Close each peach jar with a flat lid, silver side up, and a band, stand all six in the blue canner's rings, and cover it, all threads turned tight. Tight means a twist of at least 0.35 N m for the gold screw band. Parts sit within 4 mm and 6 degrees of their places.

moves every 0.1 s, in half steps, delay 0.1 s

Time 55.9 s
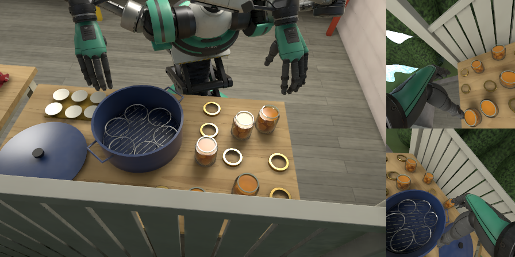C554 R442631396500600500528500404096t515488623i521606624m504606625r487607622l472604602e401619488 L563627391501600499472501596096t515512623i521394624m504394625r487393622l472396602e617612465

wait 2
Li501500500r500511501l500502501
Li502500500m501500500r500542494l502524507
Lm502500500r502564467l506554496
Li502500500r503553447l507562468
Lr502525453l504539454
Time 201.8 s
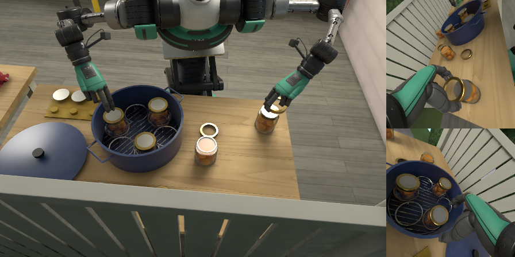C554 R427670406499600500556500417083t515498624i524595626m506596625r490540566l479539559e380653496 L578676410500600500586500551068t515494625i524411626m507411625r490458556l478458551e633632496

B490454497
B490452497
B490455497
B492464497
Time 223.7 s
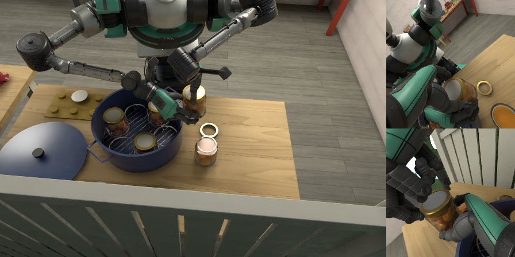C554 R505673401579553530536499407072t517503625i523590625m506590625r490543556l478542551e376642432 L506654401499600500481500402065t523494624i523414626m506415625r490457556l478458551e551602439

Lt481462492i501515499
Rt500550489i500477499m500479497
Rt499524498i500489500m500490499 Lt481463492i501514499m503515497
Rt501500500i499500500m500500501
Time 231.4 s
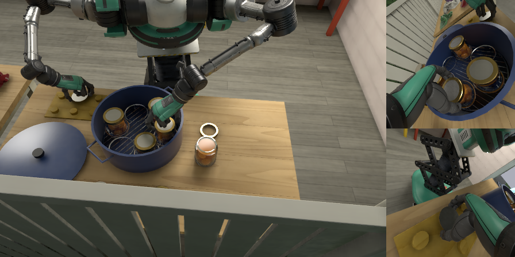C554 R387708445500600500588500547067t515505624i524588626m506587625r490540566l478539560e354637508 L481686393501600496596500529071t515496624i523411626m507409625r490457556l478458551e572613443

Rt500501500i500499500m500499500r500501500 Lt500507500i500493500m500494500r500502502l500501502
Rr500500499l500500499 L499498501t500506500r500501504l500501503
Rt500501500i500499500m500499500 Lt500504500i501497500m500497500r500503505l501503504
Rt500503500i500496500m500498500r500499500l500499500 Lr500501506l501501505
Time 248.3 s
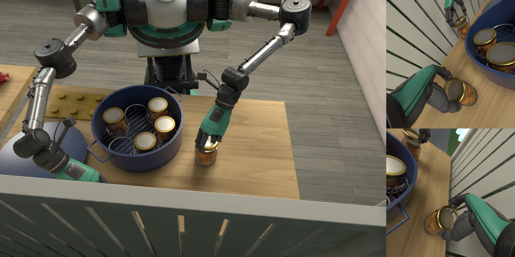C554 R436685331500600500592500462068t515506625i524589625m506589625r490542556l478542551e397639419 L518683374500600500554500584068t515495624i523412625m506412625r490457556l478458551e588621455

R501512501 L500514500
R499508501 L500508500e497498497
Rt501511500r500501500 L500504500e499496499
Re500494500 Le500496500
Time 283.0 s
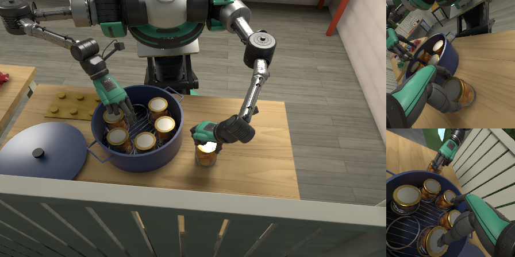C554 R446673397500600500569500427096t515488623i524605624m506605626r491540566l479539560e357627459 L518688374500600500575500434065t515494625i523414626m506413625r490457557l479459552e560638433

hold
L499500501t503453489
L499492501500498500500t502457491i499521498m500522495
L497476503500492500500t502462493i499518498m500520496
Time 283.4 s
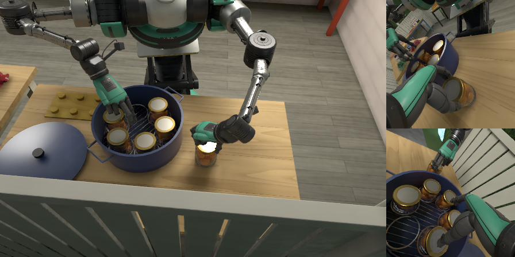C554 R446673397500600500569500427096t515488623i524605624m506605626r491540566l479539560e357627459 L518688374500600500576500435065t515494625i524414626m507413625r490457556l478459551e560638433

L495454506501480501500t502466495i499515499m500518497
L488426513501462501500t502470496i498513499m499516497e549466524
R502498504501500499500 L481400523500444500500t502472497i498512499e569456537
R503496506504500496500 L476388529500426500500e581452551
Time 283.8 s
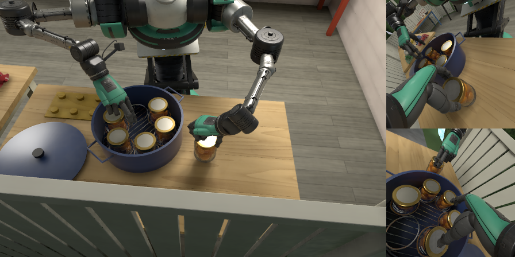C554 R447673396500600500569500427096t515488623i524605624m506605626r491540566l479539560e357627459 L516677376501600500589499455066t514494624i524413626m506413625r490457556l478459551e569633437

R506492505510502490500 L470390535500412500500t502471496i499513499m500517497e580450558
R513488507516504480500 L465400541501406501500t503459492i498519498m500522495e574446567
R520484508524504471500 L458412548501406501500t503453489i498523498m500525494e560446564
R526484513531504464500 L450434557500408500500t503452488i498523497e546442562
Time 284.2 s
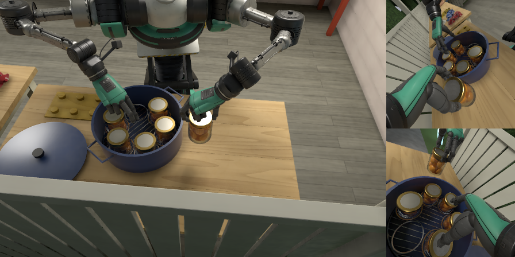C554 R450671398513599512567500426096t515488623i523605624m506605626r491540566l479539560e357628459 L509657384501600500599499517066t515494624i524414625m506413625r490457556l478459551e584622449

R530486515535504459500 L441456563500410500500e526432554
R532490513535506459500 L436474569499414501500t503453489e509422546
R532494513534506461500 L435488573501418501500t503458492i498520498m500522495e488424530
R532496513531506461500 L435492573501418501500t502463494i498517499m500519496e462420514
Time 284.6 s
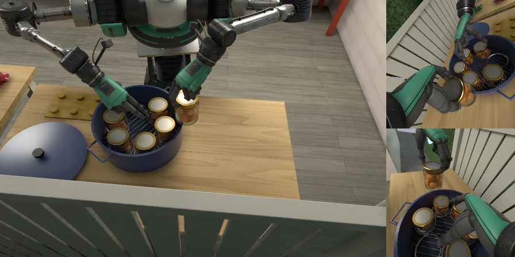C554 R457669402539585534565500424096t515488623i523605624m506605626r491540566l479539560e357629458 L497653397501600500571500570065t515494625i524414626m507413625r490457556l478459551e586608458

R530500515531504461500 L433490572501418501500t502468495i498515499m500517497e441414502
R532506519530504462500 L434494570500420500500t502472497i498512500m500515498e426426486
R538510521527506465500 L441496566500426500500t501473497m500515497e418452467
R542516525522506471500 L454498552500440500500i499513499m500516497e424468467
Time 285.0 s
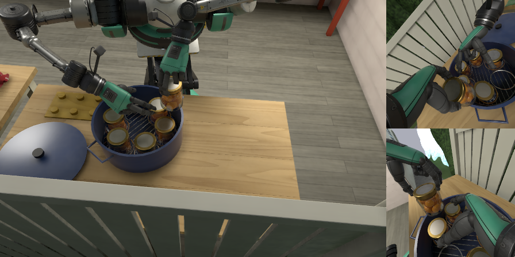C554 R465669405561563548562500422096t515488623i523605624m506605626r491540566l479539560e357632457 L484653411501600500524500597066t515494625i524413626m507413626r490457556l478459551e572594456

R548520531516504480500 L467496535501458501500t502463493i498518498m499521495e443480476
R549520535508502488500 L482496519501476501500t503454490i498522497m499525494e466492484
R548518537503500494500 L495494509t503452488i498523497
R539512531 Lm500525493
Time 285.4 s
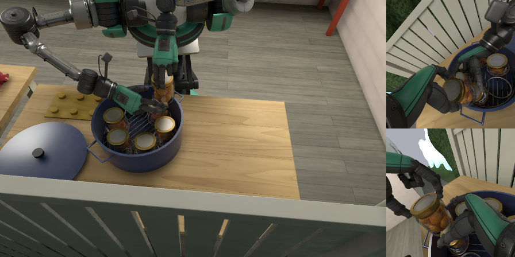C554 R475672412567553552561500421096t515488623i523605624m506605626r491540566l479539560e359633454 L479653416500600500504500600065t515494624i524414626m506414625r490457556l478459551e564591452

R526510522 L501494501
R513504512 Lt503455490i498521498m500524494
L499494501t502460492i498519498m500521495
Lt502465494i498516499m500518496
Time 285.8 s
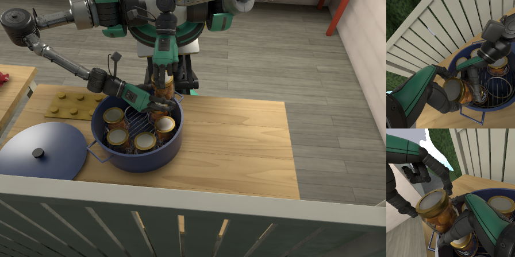C554 R479674415568553552561500421096t515488623i523605624m506605626r491540566l479539560e360633452 L479653416500600500504500600065t515494625i524414626m506413625r490457556l478459551e565591452

Lt501469496i498514499m500516497
Lt501472497i499512499m500515497
Lt501473497
hold
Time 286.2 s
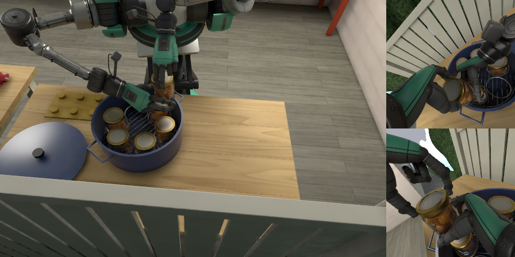C554 R479674415568553552561500421096t515488623i523605624m506605626r491540566l479539560e360633452 L479653416500600500504500600066t515495625i524414626m506413625r490457556l478459551e565591452

Lt502462494i498517499m500520496
Lt503453490i498522498m500524494
R500498503t500504501i500496501m500496500 Lt503452488i498523497m500525493
R500498506t500509501i500490501m500491500 L500494500500504500500t503451488i498524497m499526493
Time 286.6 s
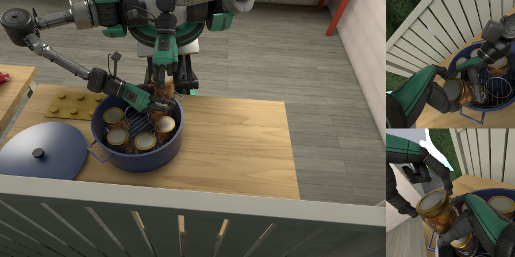C554 R479674415568553552561500421096t515489623i523604625m506605626r491540566l479539560e360633452 L479653416500600500504500600065t515494625i524414626m507413625r490457556l478459551e565591452

R502498507t500512501i500488501m500489500 L499494501500508500500m499526493
Rt500513501i500489500m500489500 L500494503500510500500t503452488
Rt500512500i500490500m500489500 L500494503500510500500t503455490i498522497m500524494
Rt500498500i500490500m500488500 L500494503500510500500t502461492i498519498m500521495
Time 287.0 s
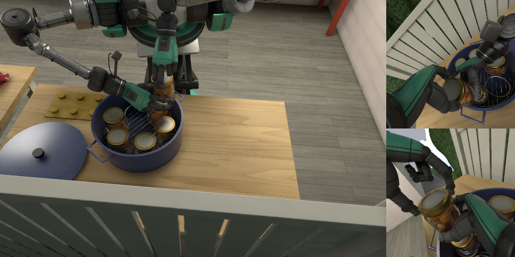C554 R479673416567553552561500421075t515500624i523591626m506591626r491540566l479539560e360633452 L479653416500600500510500599065t515494625i524414626m506413625r490457556l478459551e566592452

R499498501t500505501i500499500m500499500 L500494503500510500500t502465494i498517498m500519496
Rt501525500i500493500m500493499r500500498l500500498 L500494503500510500500t501468496i498515499m500517497
Rt502546495i499486500m500488498r500500497l500500497 L500494500500510500500t501469496i498514499
Rt502550491i499478499m500480496 L500494500500510500500t500471496
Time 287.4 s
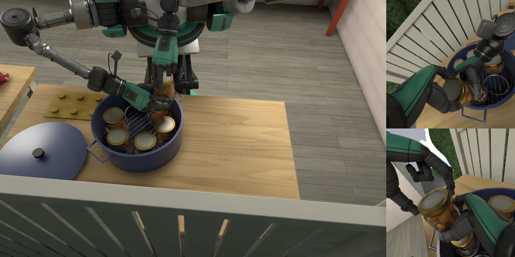C554 R479673416568553551561500421073t515502625i524590626m506590626r491540564l479539558e359633453 L479653416500600500517500599066t515495625i524414626m506413625r490457556l478459551e568594452

Rm500478496r500500497l501500497 L499494501500516500500t501469496
Ri498475498m500477495r500500497 L500494503500530500500t502458492i498520498m500523495
Rt503547490l501501498 L500496503501552501500t502453488i498523497m500525493e541534506
Rr499500497l500500498 L500498503501578501500t502452488i498524497m500526493
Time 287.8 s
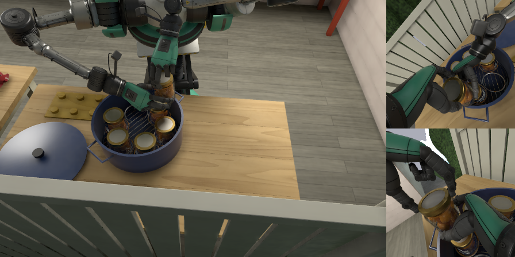C554 R479673416568553551561500420071t515503625i524590626m507590625r491540561l480539555e359633453 L479653416500600500537500593065t515494625i523414626m506413625r490457556l478459551e573598453

L500498503501596501500e555564502
R500498500r500500497l500500498 L501496501500604503500t502455489i498522497m500525494
L500496503500606503500t502458491i498520498m500522495
L499496501499606501500t501463494i499518499m500520496e502568469
